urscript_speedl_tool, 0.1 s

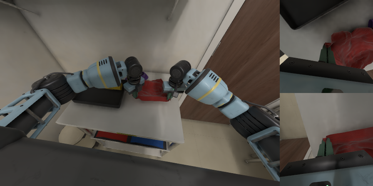R 180 461 350, -1 100 0, -100 -1 1, 2. L -29 452 363, 1 100 0, 73 -1 68, 2. Base. Head 8 50. Camera 517, 0 76 65, 100 0 0

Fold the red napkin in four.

speedl(in_tool([0.021, 0.000, -0.049, 0.03, -0.08, 0.06]), a=5) # right
rq_move(255) # right
speedl(in_tool([-0.014, -0.014, -0.050, 0.00, 0.00, 0.00]), a=5) # left
rq_move(255) # left
set_base([0.000, 0.000, 0.00])
set_head([0.00, 0.00])
